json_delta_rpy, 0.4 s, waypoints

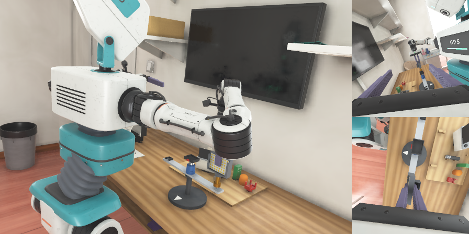R 255 -409 223, 0 -1 -100, 98 -18 1, 15. L 388 63 397, -16 -99 -7, -97 17 -20, 128. Base. Camera -539 -774 600, 78 57 -26, 60 -79 9

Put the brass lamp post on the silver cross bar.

{"right": {"position": {"x": 0.2, "y": -0.1, "z": -8.0}, "rotation": {"roll": 0.0, "pitch": 0.0, "yaw": -0.1}, "grip": 0.00}, "left": {"position": {"x": -0.1, "y": 0.0, "z": 0.0}, "rotation": {"roll": 0.0, "pitch": 0.0, "yaw": 0.1}}}
